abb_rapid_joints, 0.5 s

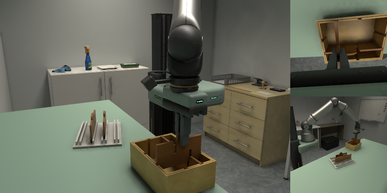R joints 31 45 -4 82 4 54 53, 548 -334 119, 0 0 -100, -100 -3 0, 5. Torso joints 528. Camera 997 -644 361, -88 42 -24, 43 90 -1
MoveAbsJ [30.6,44.5,-4.2,81.5,3.6,53.8,52.7], vmax, fine, tool0;
g_MoveTo 5.3;
Set_torso [528.4];

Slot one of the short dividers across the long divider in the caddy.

MoveAbsJ [30.6,46.6,-4.2,82.1,3.9,51.1,52.6], vmax, fine, tool0;
g_MoveTo 0.0;
